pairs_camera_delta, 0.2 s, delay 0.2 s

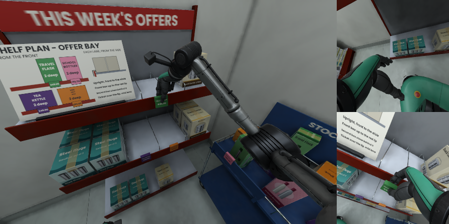R -30 -59 488, -19 82 54, -33 -57 75, 9, tips 15 36 124, 24 60 125, 7 59 125, -10 42 56, -22 42 51. L -256 596 541, 31 78 55, 71 20 -68, 96, tips 15 12 123, 21 -106 124, 4 -106 125, -12 -107 122, -28 -104 102. Base. Head 0 36. Camera 1428, 0 -79 -61

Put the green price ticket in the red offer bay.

R: position x=-30 y=-21 z=+8 rotation rx=+0.5 ry=-3.8 rz=-2.2 grip=-9 thumb thumb_x=+2 thumb_y=+22 thumb_z=-9 index index_x=-2 index_y=-9 index_z=-3 middle middle_x=-1 middle_y=-12 middle_z=-6 ring ring_x=-1 ring_y=+0 ring_z=+1 little little_x=+0 little_y=+0 little_z=+0 | L: position x=+0 y=+0 z=+0
